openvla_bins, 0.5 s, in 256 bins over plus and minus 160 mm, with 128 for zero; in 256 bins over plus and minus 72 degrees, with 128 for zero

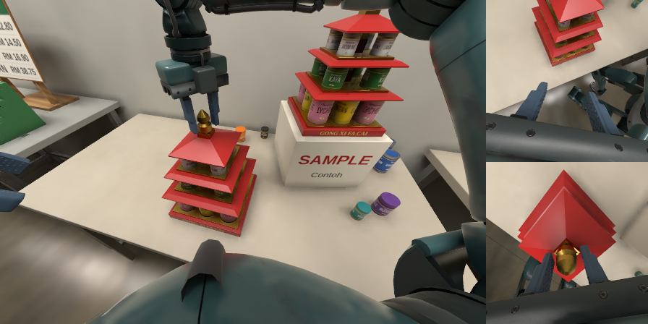R -84 -85 353, 0 72 69, 77 -45 46, 42. L -271 21 186, 38 40 83, 64 53 -55, 60. Base. Head -10 44. Camera 1200, 0 -72 -69

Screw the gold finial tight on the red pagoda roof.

128 128 129 128 54 57 97 128 128 128 128 128 128 138 128 128 128 128 128
